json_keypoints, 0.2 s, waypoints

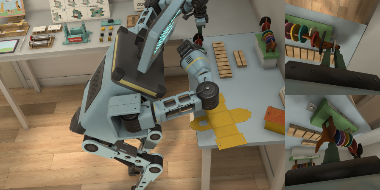R 430 239 107, 41 57 -71, -81 59 0, 0. L 442 416 122, 1 0 -100, -1 100 0, 12. Base. Camera 271 -1170 1268, -10 70 -71, 99 2 -12
{"right": {"points": [379.9, 170.1, 192.0, 437.8, 233.1, 107.2, 421.6, 244.8, 107.3]}, "left": {"points": [441.6, 416.2, 242.0, 442.1, 431.8, 122.0, 442.6, 400.0, 122.1]}, "base": [0.0, 0.0, 0.000]}

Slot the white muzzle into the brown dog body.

{"right": {"points": [380.2, 170.6, 189.7, 437.9, 233.7, 104.8, 421.6, 245.3, 104.8]}, "left": {"points": [442.4, 417.2, 242.7, 442.8, 432.3, 122.6, 443.3, 400.5, 122.8]}, "base": [0.0, 0.1, -0.001]}
